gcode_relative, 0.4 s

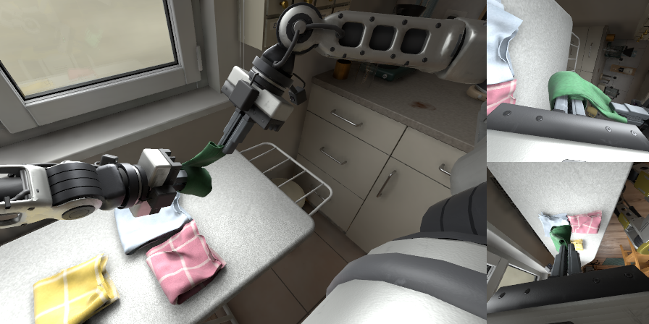R 383 -225 1090, 14 54 -83, -98 -4 -20, 4. L 419 -167 1008, 11 -84 -53, -9 -54 84, 4. Base. Head -37 43. Camera 106 -50 1353, 58 -44 -68, -60 -80 0

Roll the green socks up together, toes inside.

T1 G91 G1 X-19.7 Y7.7 Z-22.7 A0.9 B-5.6 C-3.2 S0.4
T2 G91 G1 X-0.5 Y0.5 Z-0.5 A-0.2 B2.2 C1.1 S0.1
